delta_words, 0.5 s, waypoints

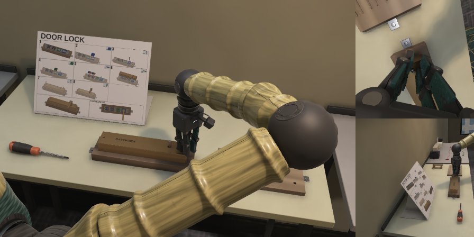R 66 825 911, 2 100 -1, -74 0 -67, 16. Base. Camera 910, 3 62 79, 100 -5 0

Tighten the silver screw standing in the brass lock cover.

R right 4 up 1 away 9 ccw 49 B500500500
